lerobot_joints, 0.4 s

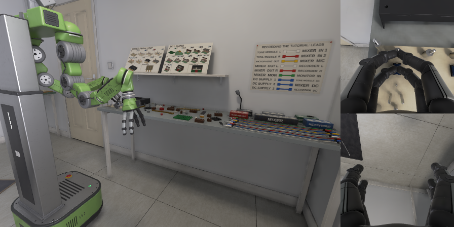R joints 92 -8 53 77 124 143 19, 64 -649 841, -1 -20 -98, 98 21 -5, 126, tips 18 -74 147, 18 74 147, -18 74 147, -18 -74 147. L joints -18 12 32 68 143 91 -100, 681 51 830, 60 -1 -80, 0 -100 1, 0, tips 18 5 147, 18 -7 147, -18 -7 147, -18 6 146. Torso joints 628. Base. Camera -542 -1128 1107, 88 41 -24, 43 -90 2
{"right_j1.pos": 92.3, "right_j2.pos": -7.9, "right_j3.pos": 53.2, "right_j4.pos": 76.9, "right_j5.pos": 124.0, "right_j6.pos": 142.9, "right_j7.pos": 19.2, "right_grip.pos": 100, "right_thumb_x.pos": 18.4, "right_thumb_y.pos": -73.8, "right_thumb_z.pos": 146.7, "right_index_x.pos": 18.4, "right_index_y.pos": 73.7, "right_index_z.pos": 146.7, "right_middle_x.pos": -18.4, "right_middle_y.pos": 73.7, "right_middle_z.pos": 146.7, "right_ring_x.pos": -18.4, "right_ring_y.pos": -73.7, "right_ring_z.pos": 146.7, "left_j1.pos": -17.7, "left_j2.pos": 11.5, "left_j3.pos": 32.0, "left_j4.pos": 68.2, "left_j5.pos": 142.7, "left_j6.pos": 91.1, "left_j7.pos": -100.1, "left_grip.pos": 0, "left_thumb_x.pos": 18.4, "left_thumb_y.pos": 5.3, "left_thumb_z.pos": 146.6, "left_index_x.pos": 18.4, "left_index_y.pos": -7.4, "left_index_z.pos": 146.5, "left_middle_x.pos": -18.4, "left_middle_y.pos": -6.7, "left_middle_z.pos": 146.5, "left_ring_x.pos": -18.4, "left_ring_y.pos": 5.8, "left_ring_z.pos": 146.4, "t1.pos": 628.4, "forward.pos": 0.0, "left.pos": 0.0, "turn_left.pos": 0.0}

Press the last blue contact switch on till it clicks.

{"right_j1.pos": 92.3, "right_j2.pos": -7.9, "right_j3.pos": 53.2, "right_j4.pos": 76.9, "right_j5.pos": 124.0, "right_j6.pos": 142.9, "right_j7.pos": 19.2, "right_grip.pos": 100, "right_thumb_x.pos": 18.4, "right_thumb_y.pos": -73.8, "right_thumb_z.pos": 146.7, "right_index_x.pos": 18.4, "right_index_y.pos": 73.6, "right_index_z.pos": 146.7, "right_middle_x.pos": -18.4, "right_middle_y.pos": 73.6, "right_middle_z.pos": 146.7, "right_ring_x.pos": -18.4, "right_ring_y.pos": -73.6, "right_ring_z.pos": 146.7, "left_j1.pos": -17.6, "left_j2.pos": 11.5, "left_j3.pos": 34.4, "left_j4.pos": 68.9, "left_j5.pos": 141.1, "left_j6.pos": 95.1, "left_j7.pos": -102.4, "left_grip.pos": 0, "left_thumb_x.pos": 18.4, "left_thumb_y.pos": 2.9, "left_thumb_z.pos": 145.0, "left_index_x.pos": 18.4, "left_index_y.pos": -3.0, "left_index_z.pos": 144.6, "left_middle_x.pos": -18.4, "left_middle_y.pos": -2.0, "left_middle_z.pos": 144.6, "left_ring_x.pos": -18.4, "left_ring_y.pos": 2.0, "left_ring_z.pos": 144.7, "t1.pos": 628.7, "forward.pos": 0.0, "left.pos": -0.2, "turn_left.pos": 0.0}
